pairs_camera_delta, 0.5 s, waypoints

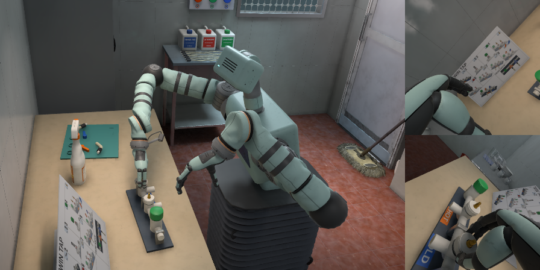R -214 163 1438, -8 86 51, 9 52 -85, 29, tips 13 18 104, 20 61 106, 5 60 105. L -11 132 1052, -7 86 51, 96 -8 28, 81, tips 13 10 103, 18 -89 104, 3 -90 105. Base. Camera 973, 8 -86 -50

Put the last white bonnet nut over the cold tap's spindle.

R: position x=+1 y=+0 z=+0 rotation rx=-4.5 ry=+45.2 rz=+26.6 grip=-15 thumb thumb_x=+1 thumb_y=+15 thumb_z=-4 index index_x=-1 index_y=-11 index_z=-3 middle middle_x=+0 middle_y=-8 middle_z=-3 | L: position x=+0 y=+1 z=+0 rotation rx=-0.1 ry=+0.0 rz=+0.0 | base forward=+0 left=+0 turn_left=+0.0
